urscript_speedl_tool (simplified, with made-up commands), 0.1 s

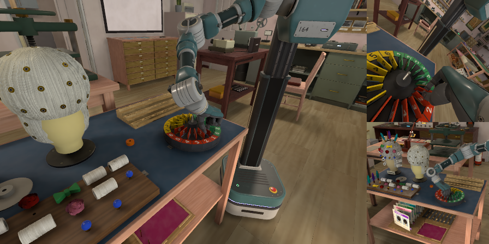R 103 356 564, 7 99 8, 77 -11 63, 0, tips 15 36 125, 17 52 126, 7 45 63, -10 43 56, -22 42 51. Base. Camera 414, 2 50 87, 100 -4 0

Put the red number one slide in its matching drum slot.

speedl(in_tool([-0.023, 0.010, -0.082, 0.03, 0.00, -0.22]), a=5)
rq_move(255)
set_thumb([0.000, 0.000, 0.000])
set_index([0.000, 0.000, 0.000])
set_middle([0.000, 0.000, 0.000])
set_ring([0.000, 0.000, 0.000])
set_little([0.000, 0.000, 0.000])
set_base([0.000, 0.000, 0.00])
